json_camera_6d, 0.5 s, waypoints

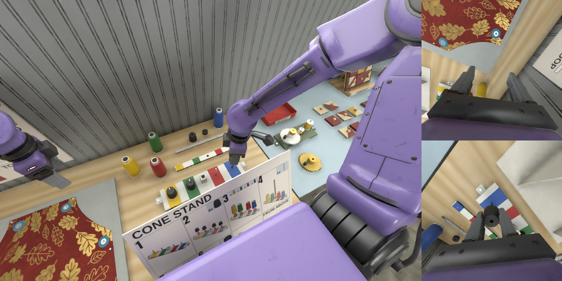R 85 58 620, 0 59 81, -9 80 -59, 34. L -441 97 503, 0 59 81, -64 -62 46, 72. Base. Head -25 54. Camera 635, 0 -59 -81
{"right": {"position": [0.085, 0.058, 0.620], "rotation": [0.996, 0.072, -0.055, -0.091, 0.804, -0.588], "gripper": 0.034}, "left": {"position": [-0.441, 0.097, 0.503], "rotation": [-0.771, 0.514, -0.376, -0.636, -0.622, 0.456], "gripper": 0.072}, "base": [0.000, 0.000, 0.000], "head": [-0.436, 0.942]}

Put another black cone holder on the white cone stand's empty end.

{"right": {"position": [0.084, 0.074, 0.642], "rotation": [0.996, 0.072, -0.055, -0.091, 0.804, -0.588], "gripper": 0.024}, "left": {"position": [-0.440, 0.097, 0.503], "rotation": [-0.771, 0.515, -0.375, -0.637, -0.624, 0.452], "gripper": 0.072}, "base": [0.000, 0.000, 0.000], "head": [-0.435, 0.941]}
